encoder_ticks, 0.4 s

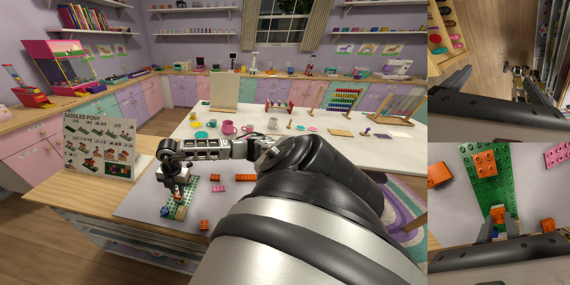R joints 30 55 -42 108 -120 93 108, 389 -290 73, 0 0 -100, -94 -35 0, 24. L joints -5 115 19 107 117 -95 23, 350 395 377, 0 0 -100, 0 -100 0, 110. Torso joints 432. Base. Head -58 36. Camera 85 -74 561, 43 -69 -59, -85 -53 0
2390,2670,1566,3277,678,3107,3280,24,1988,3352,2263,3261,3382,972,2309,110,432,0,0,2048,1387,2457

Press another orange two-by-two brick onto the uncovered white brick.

2388,2668,1563,3272,676,3104,3278,0,1985,3356,2265,3258,3384,973,2308,110,431,0,0,2048,1388,2457
